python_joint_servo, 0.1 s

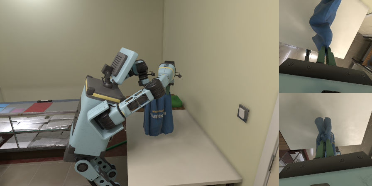R joints 141 6 -94 58 -64 105 58, 537 -35 409, -4 -1 -100, -7 -100 1, 6. L joints 139 15 -76 103 109 -94 91, 381 -24 410, 19 -17 -97, -7 -99 16, 7. Torso joints 441. Base. Camera -32 -1194 875, 27 90 -34, 96 -29 -1
right.servo_j([2.456, 0.105, -1.636, 1.013, -1.117, 1.840, 1.018])
right.gripper.move(0.006)
left.servo_j([2.425, 0.254, -1.319, 1.805, 1.895, -1.643, 1.587])
left.gripper.move(0.007)
torso.move(0.441)
base.move(0.000, 0.000, 0.000)

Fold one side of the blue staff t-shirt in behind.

right.servo_j([2.458, 0.151, -1.637, 1.061, -1.121, 1.829, 1.040])
right.gripper.move(0.004)
left.servo_j([2.414, 0.239, -1.308, 1.799, 1.890, -1.623, 1.580])
left.gripper.move(0.005)
